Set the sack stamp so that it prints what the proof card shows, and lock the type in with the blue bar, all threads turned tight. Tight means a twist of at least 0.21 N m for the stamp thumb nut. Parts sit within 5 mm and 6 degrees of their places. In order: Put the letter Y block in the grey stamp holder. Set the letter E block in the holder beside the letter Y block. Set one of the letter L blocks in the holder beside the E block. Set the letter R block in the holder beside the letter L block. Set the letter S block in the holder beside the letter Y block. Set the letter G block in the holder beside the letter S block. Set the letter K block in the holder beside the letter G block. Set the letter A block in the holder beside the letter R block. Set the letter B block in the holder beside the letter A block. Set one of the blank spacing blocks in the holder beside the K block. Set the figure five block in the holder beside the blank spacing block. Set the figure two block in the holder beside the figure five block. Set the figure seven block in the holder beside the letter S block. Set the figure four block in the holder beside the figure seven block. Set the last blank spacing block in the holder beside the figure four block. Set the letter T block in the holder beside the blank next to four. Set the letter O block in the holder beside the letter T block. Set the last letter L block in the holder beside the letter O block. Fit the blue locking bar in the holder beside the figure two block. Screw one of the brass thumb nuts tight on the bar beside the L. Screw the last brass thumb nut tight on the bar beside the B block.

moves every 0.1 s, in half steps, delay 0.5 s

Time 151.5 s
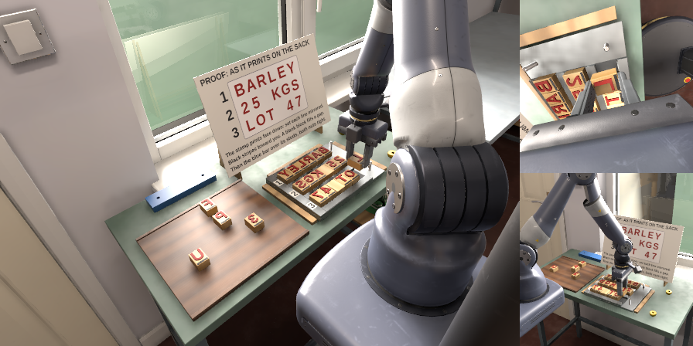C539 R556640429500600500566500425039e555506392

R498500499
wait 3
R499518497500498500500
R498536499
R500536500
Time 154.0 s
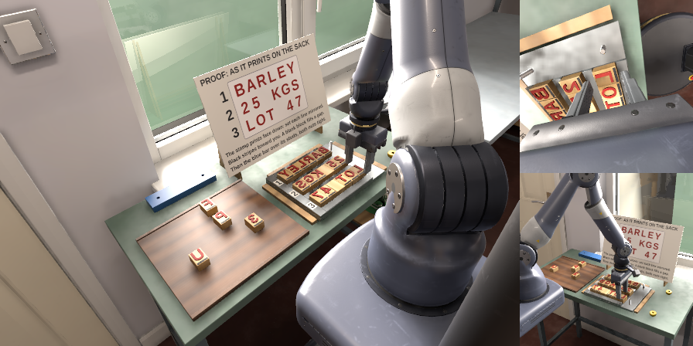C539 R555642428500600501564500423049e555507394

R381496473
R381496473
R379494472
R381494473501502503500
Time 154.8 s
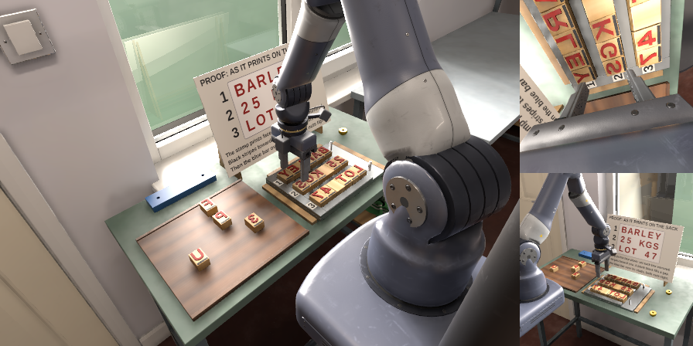C539 R506638418501600500563499423064e525504383

R381506504
R381510515
R385516524499502502500
R387518530
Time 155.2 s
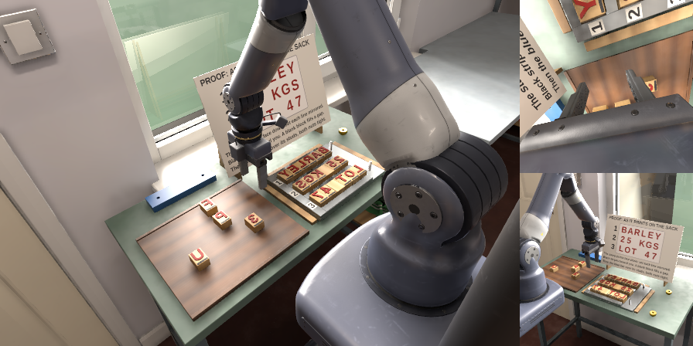C539 R480637413501600500563500422064e511508378

R387518533
R395516531
R417512525
R445506518
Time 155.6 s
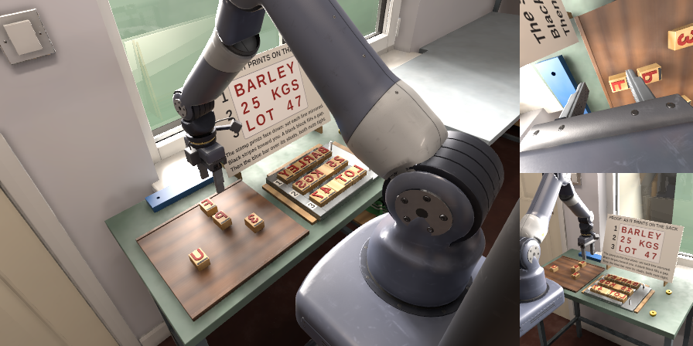C539 R457639415501600500563500422064e501515378

R473502510
R493500503
hold
hold
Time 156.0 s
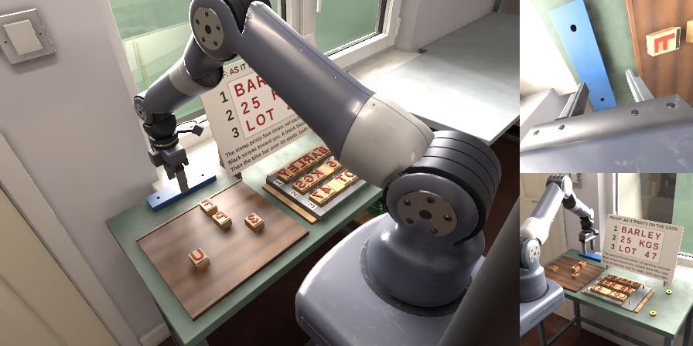C539 R434643421501600500562499421064e489532381

hold
hold
R502498501
R503498502
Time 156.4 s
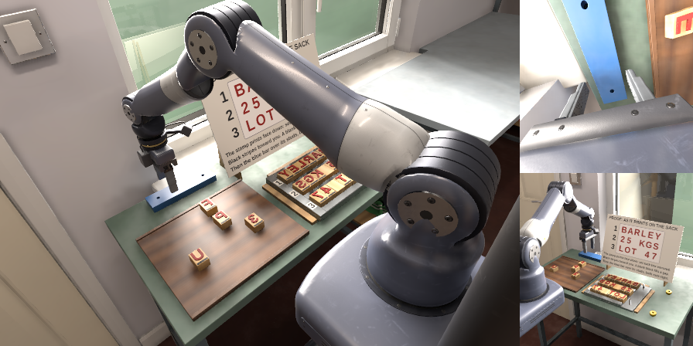C539 R428644423500600500562500421064e485539381

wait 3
R503514499
R504530498
R503532499
R503524499
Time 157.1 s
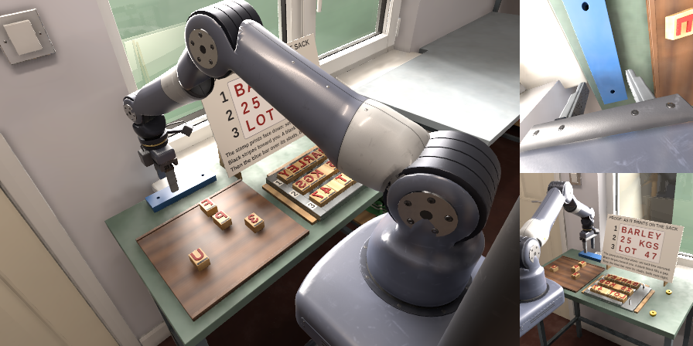C539 R429644423500600500562500421064e486538382

R503516499
R503512499
R503508499
hold
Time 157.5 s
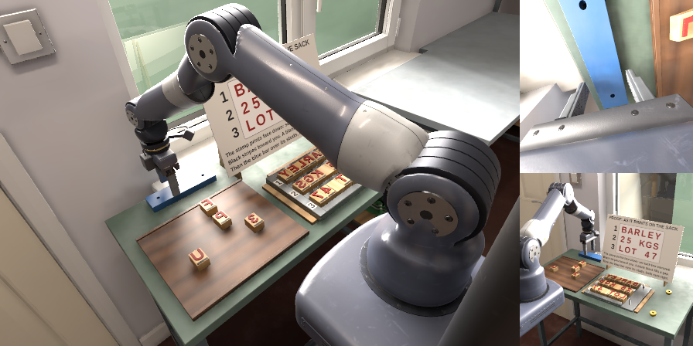C539 R429649423500600500562500422064e485541382

hold
R502498501500500500476
hold
hold
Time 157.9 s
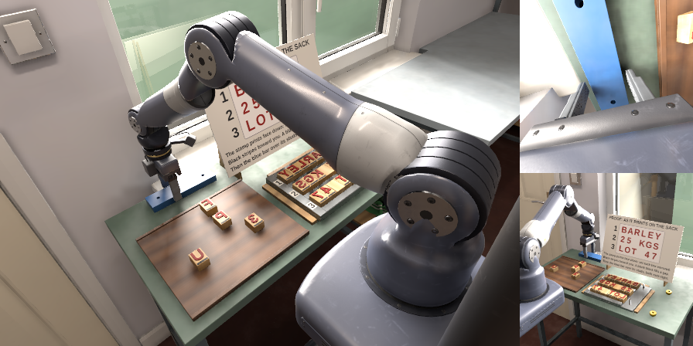C539 R429652423500600500562500422064e484543383

hold
hold
hold
hold
hold
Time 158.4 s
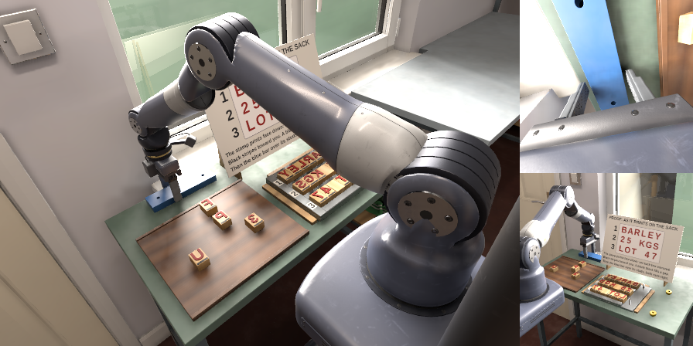C539 R429652423500600500562500422064e484544383

hold
hold
R501474498
R503450499
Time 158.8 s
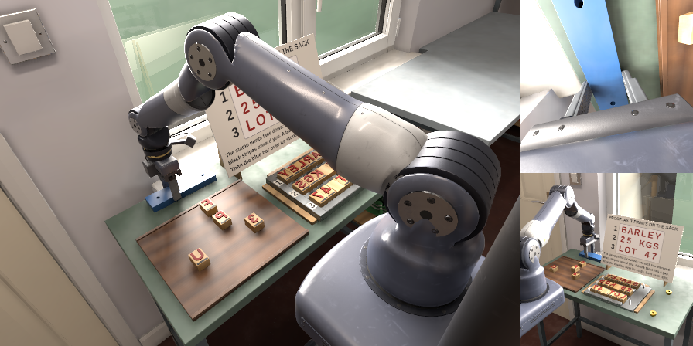C539 R429652423500600500562500421052e484544383

R505428496
R511422490
R528442468
R547470444
R564486424
R574486419
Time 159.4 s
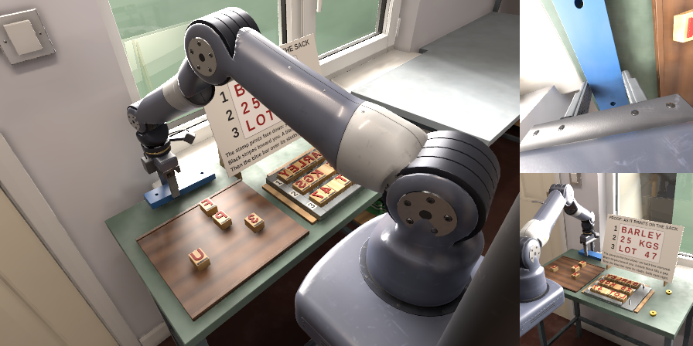C539 R429648423500600500562500421052e485541382

R586488426501494498500
R597492439501484498500
R608494467499472497500
R611494497499464497500
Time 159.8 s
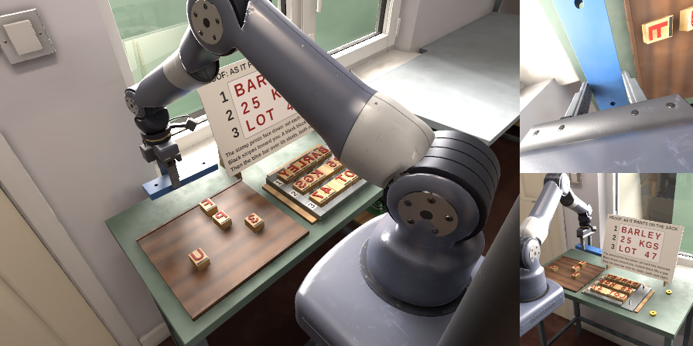C539 R436637414499600500562500422052e491523375

R612496523501458498500
R613498537501452498500
R612500543501450498500
R609500544501450498500
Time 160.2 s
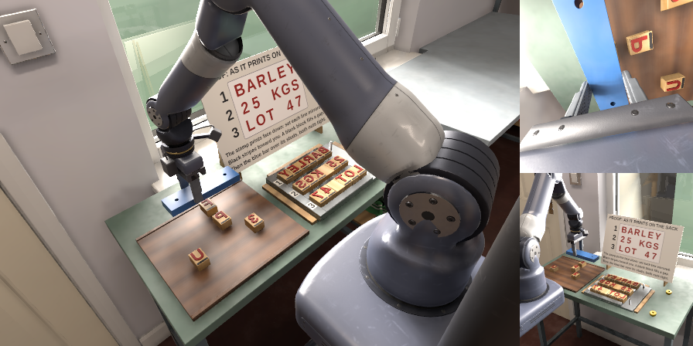C539 R455635400499600500569501427052e501510369

R609500547501450498500
R608500546501450498500
R609500544501450498500
R609500544501452498500
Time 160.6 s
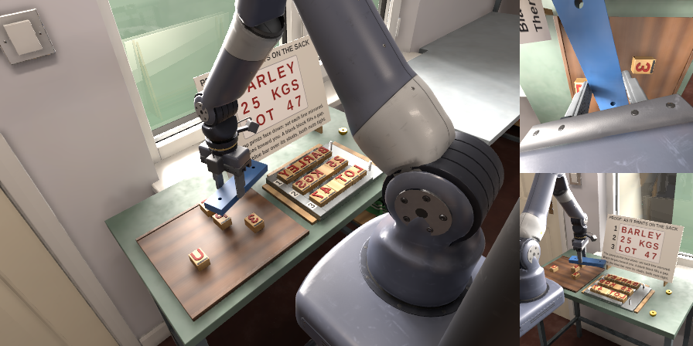C539 R476636404499600500587500450052e510505373

R609500547503452499500
R608500546503450499500
R610500545501448498500
R610500545501450498500
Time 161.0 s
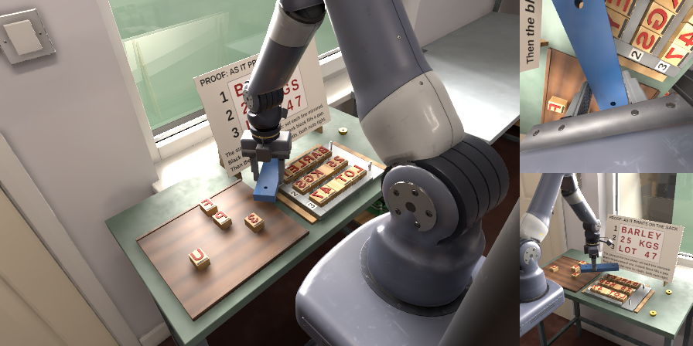C539 R499636414499600499599501486052e522503380

R604500544503454499500
R596500541503456499500
R572498531501466498500
R548498522501478498500
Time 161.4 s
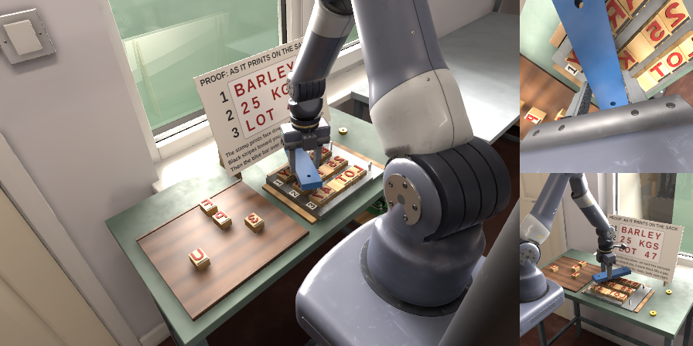C539 R522637423499600499597501523052e535503386

R523496512503488499500
R508496502
hold
hold
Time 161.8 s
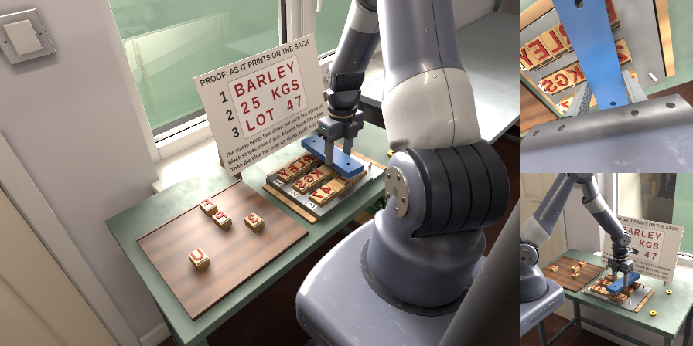C539 R547638433499600499581501558052e551506392

hold
hold
R498496499
R497496498
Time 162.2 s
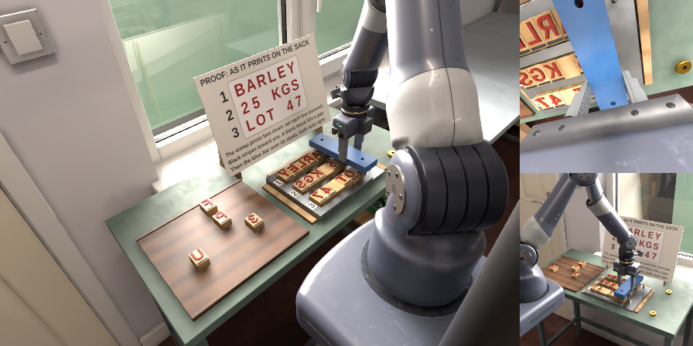C539 R551638435500600500576500565052e552506393

R497496498502500501500
hold
R501496498
hold
R511496509
R530496525
R540498531
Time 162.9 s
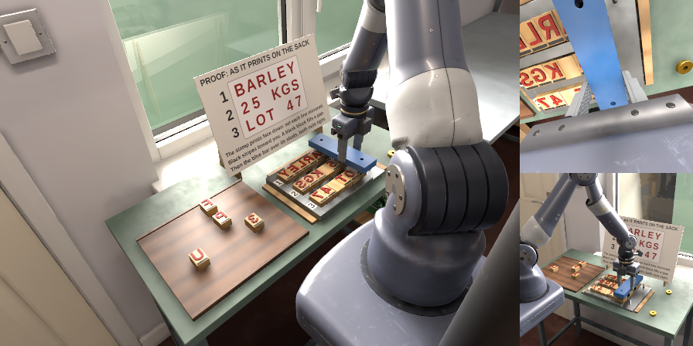C539 R551638435500600500576500564052e552506393

R535500528502502501500
R524500519
R509500508
R502502501
R500502500
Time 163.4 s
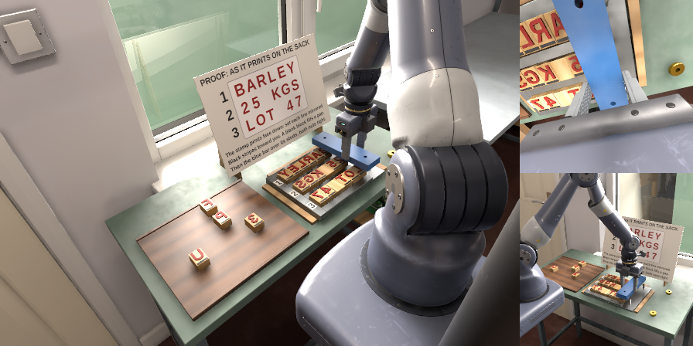C539 R555639438500600500576500564052e554507394

R501502498
R501504498
hold
hold
